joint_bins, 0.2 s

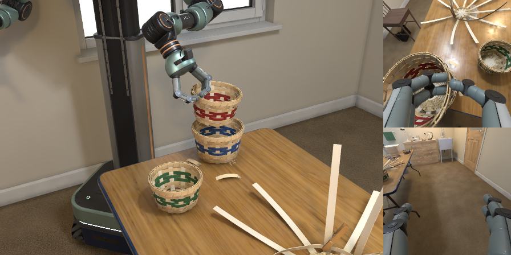R joints -17 29 108 67 -32 46, 514 -254 219, 78 45 -43, 50 -87 -1, 126, tips 0 -75 146, 12 74 147, -12 74 147. L joints -9 40 108 1 -87 150, 434 539 206, 24 59 -77, 79 -58 -20, 0, tips 0 11 129, 12 -7 130, -12 -6 130. Torso joints 821. Camera 1407 856 652, -84 -30 -46, -32 95 -3

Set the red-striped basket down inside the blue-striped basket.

128 128 128 128 128 128 255 128 128 128 128 128 128 128 128 128 122 124 126 118 142 129 0 128 128 128 128 128 128 128 128 128 128
